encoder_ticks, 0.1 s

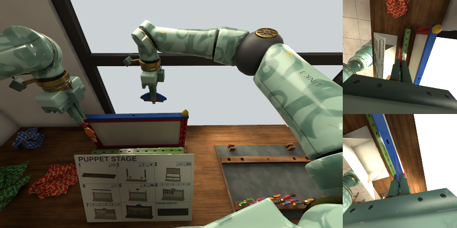R joints 103 16 -100 68 -111 106 -50, 539 -88 369, 0 0 -100, 93 -38 0, 5. L joints 100 34 -90 92 135 -116 -15, 482 166 382, 0 0 -100, 93 -37 0, 4. Torso joints 487. Base. Camera 106 -23 689, 69 -22 -69, -31 -95 0
3221,2228,915,2827,783,3254,1479,5,3184,2436,1026,3098,3584,730,1878,4,487,0,0,2048

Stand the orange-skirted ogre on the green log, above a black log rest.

3220,2234,916,2834,783,3252,1481,0,3186,2432,1025,3098,3585,730,1882,0,487,5,25,2089
